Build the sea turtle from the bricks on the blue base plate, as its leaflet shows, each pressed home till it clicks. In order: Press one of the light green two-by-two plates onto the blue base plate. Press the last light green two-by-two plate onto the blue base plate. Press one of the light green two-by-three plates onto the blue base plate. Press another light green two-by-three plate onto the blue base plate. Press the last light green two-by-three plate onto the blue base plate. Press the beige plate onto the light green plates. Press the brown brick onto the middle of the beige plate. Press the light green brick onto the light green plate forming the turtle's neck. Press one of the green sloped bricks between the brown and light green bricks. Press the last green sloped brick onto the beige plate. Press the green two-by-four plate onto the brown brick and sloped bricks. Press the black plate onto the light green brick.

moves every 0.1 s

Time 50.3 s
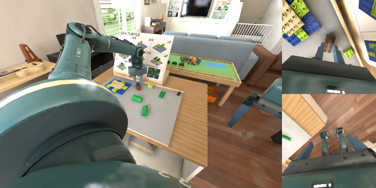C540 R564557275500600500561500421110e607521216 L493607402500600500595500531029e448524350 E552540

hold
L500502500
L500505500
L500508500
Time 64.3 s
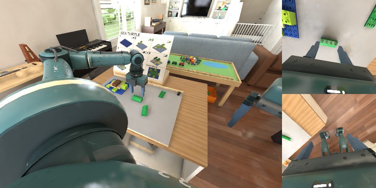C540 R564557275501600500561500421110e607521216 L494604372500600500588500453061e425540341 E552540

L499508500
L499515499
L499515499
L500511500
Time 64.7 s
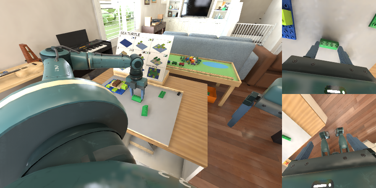C540 R564557275501600500561499421110e607521216 L493609371500600500588500453061e426540341 E552540

L500506500
hold
hold
L500502500499500500489
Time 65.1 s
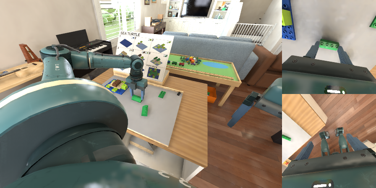C540 R564557275501600500561500421110e607521216 L493609371500600501588500453061e426539342 E552540

hold
hold
hold
L500501500
L500493500500496500500
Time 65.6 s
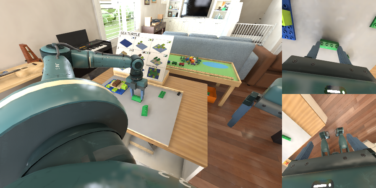C540 R564557275500600500561500421110e607521216 L493609372499600500588501453057e426537342 E552540

L499483500500490500490
L496474503500482500500
L492472508500475500500
L482478518500468500500
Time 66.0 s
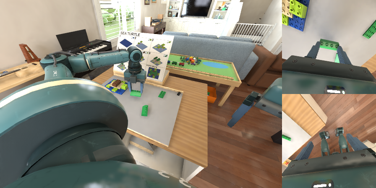C540 R564557275500600500561500421110e607521216 L491598374500600500598500482056e424545340 E552540

L472487528500464500500
L467495533499461500500
L466498535499459500500
L466500535500459501500e498502498
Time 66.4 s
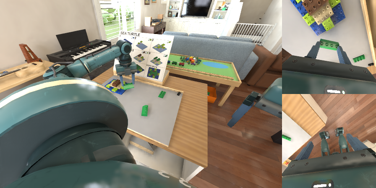C540 R564557275500600500561500421110e607521216 L477596387501600499592499539056e423555338 E552540

L467500534500459501500e499496500
L471500530500462501500
L476500526501466500500
L481501520501472500500
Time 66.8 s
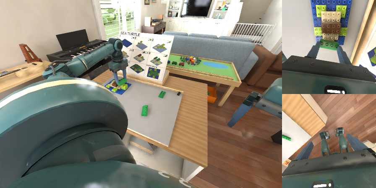C540 R564557275500600500561500421110e607521216 L465597399501600500559500581056e423553338 E552540

L486502514500478500500
L493501508500487501500
hold
hold
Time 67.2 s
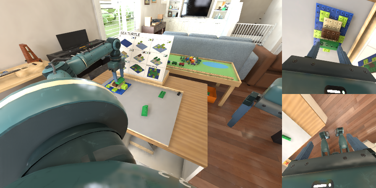C540 R564557275500600500561500421110e607521216 L463597402500600500545500589056e423552339 E552540

hold
L500504499
L501507498
L501510499
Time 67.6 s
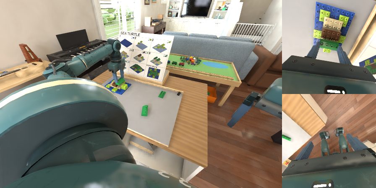C540 R564557275501600500561499421110e607521216 L463599402500600500546500589056e423553339 E552540

L500510500
L499507501
L498503501
L498505500
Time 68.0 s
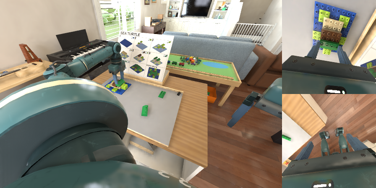C540 R564557275501600500561500421110e607521216 L462601402500600500546500589056e423554338 E552540

L499508500
L500507500
L500504500
L500503500
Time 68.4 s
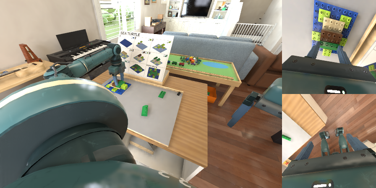C540 R564557275501600500561500421110e607521216 L462604402500600500546500589056e423555338 E552540

hold
hold
L500507500
L500512500e499500499
L500517500
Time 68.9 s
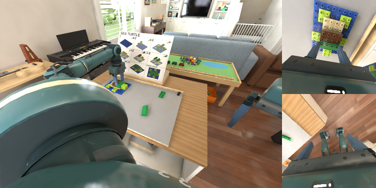C540 R564557275501600500561500421110e607521217 L462604402499600501546500589057e423554339 E552540

L500522500
L500521500499500499500
L500519500
L500510500
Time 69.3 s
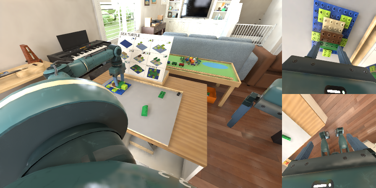C540 R564558275500600500561500421110e607521217 L462605403499600501546500589057e423554339 E552540

L500502500
L500500500
hold
hold
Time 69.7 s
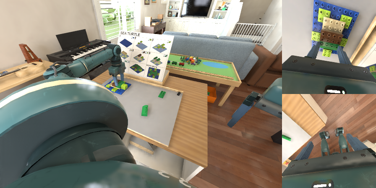C540 R564557275500600500561500421110e607521216 L462605402500600500546500589056e423554338 E552540

hold
L500499500500500500510
L500499500500500500504
hold
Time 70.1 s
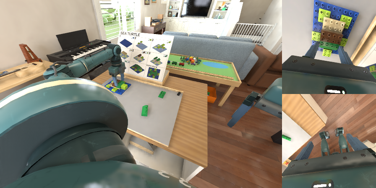C540 R564557275501600500561500421110e607521216 L462604402500600500546500589061e423554338 E552540

hold
L501500500
L503494496500499500500
L508489490500498500500
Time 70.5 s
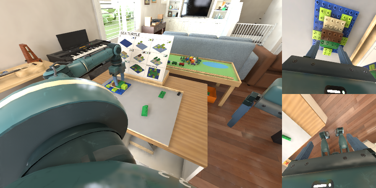C540 R564557275501600500561499421110e607521216 L463603401500600500545500589060e423554338 E552540

L518491477500497500500
L527496465500495500500
L534500456500493500500
L537500452499492500500e498508496
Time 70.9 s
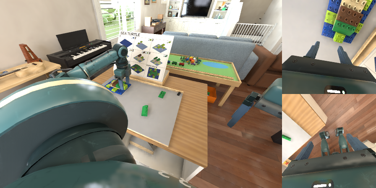C540 R564557275501600500561499421110e607521216 L475601385500600501537499593060e422561335 E552540

L538500450499491500500e498495500
L539500450499490500500e499486504
L539501450499490500500e504479509
L538501451499491500500e508464514
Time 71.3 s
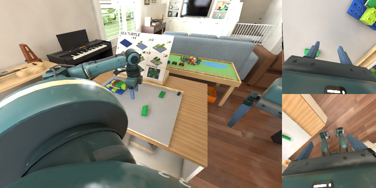C540 R564557275501600500561499421110e607521216 L492601365500600501524499597060e422556337 E552540

L534501456499492500500e512441516
L528501462499493500500e519426515
L521502472499494500500e521437510
L514505482499496499500e519465506
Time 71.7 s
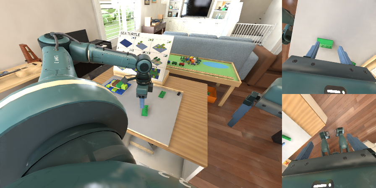C540 R564557275501600500561499421110e607521216 L503601351499600501516499599060e429529343 E552540

L510506489498498499500e519468503
L509507490e533442499
L505505494500497500500e543429491
L501501499e530452490
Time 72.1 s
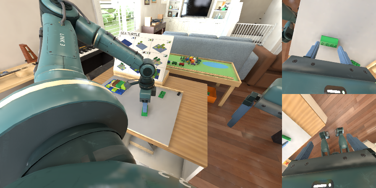C540 R564557275500600500561499421110e607521216 L505604347499600500513500599060e442508342 E552540

Le510483495
hold
hold
L500507500
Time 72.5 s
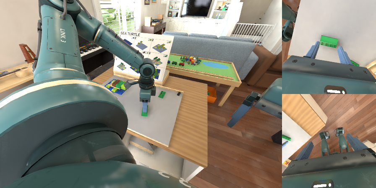C540 R564557275501600500561500421110e607521216 L505604347500600500513500599060e445504341 E552540

L499514500500499500500e511499503
L499515500e516493501
L499511500e517492500
L500506500e510495500
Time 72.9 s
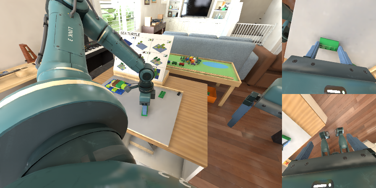C540 R564557275501600500561500421110e607521216 L505609347500600500512500599061e451502342 E552540

hold
hold
hold
L500501499
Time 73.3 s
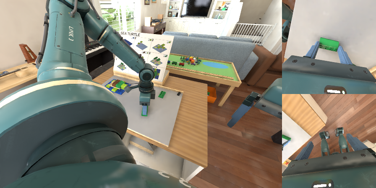C540 R564557275501600500561500421110e607521216 L505609347500600500512500599061e451501342 E552540

L500499499500501500500
hold
hold
hold
L500500500501500500490
